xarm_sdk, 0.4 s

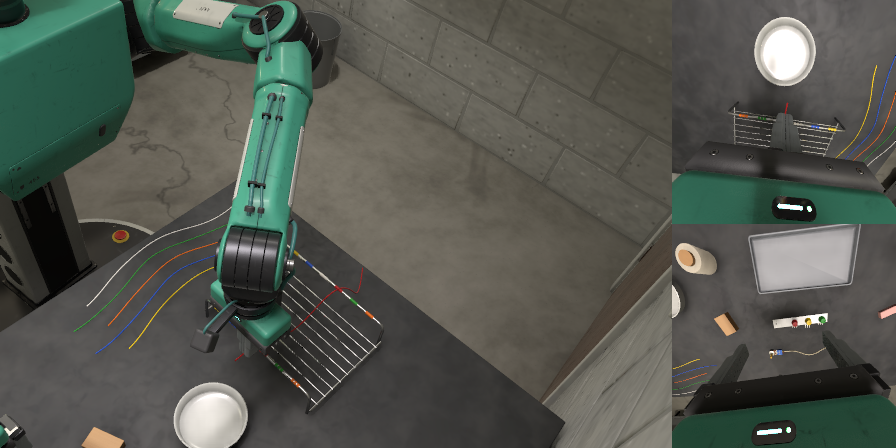R 548 -450 143, 0 0 -100, 0 -100 0, 110. L 649 -102 114, 1 0 -100, -99 13 -1, 0. Camera 919 -442 908, -29 59 -76, 81 57 13
right.set_servo_cartesian([548.0, -450.3, 143.4, -179.9, 0.1, 0.0])
right.set_gripper_position(850)
left.set_servo_cartesian([649.5, -101.8, 114.3, -179.7, -0.1, -97.5])
left.set_gripper_position(0)

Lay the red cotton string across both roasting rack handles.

right.set_servo_cartesian([548.1, -450.4, 143.3, -180.0, 0.1, 0.0])
left.set_servo_cartesian([650.5, -114.9, 104.8, -180.1, 0.2, -97.5])
